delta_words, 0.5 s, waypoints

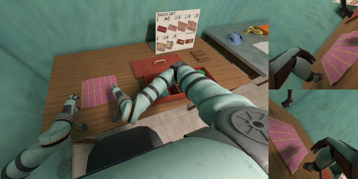R -82 461 249, -13 88 46, -49 -46 74, 41, tips 13 13 105, 18 66 105, 3 66 106. L -284 464 186, -15 85 50, 15 52 -84, 41, tips 12 -12 105, 18 -66 105, 3 -66 105. Base. Head -17 52. Camera 543, 4 86 51, 100 -4 0

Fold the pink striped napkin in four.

R left 23 down 16 away 58 tipnear 22 cw 6 tipright 4 open 3t500498500i500501501m500502500 L left 12 down 12 away 60 tipnear 23 cw 1 tipright 7 open 3t500501500i500498500m500498500 B500500500
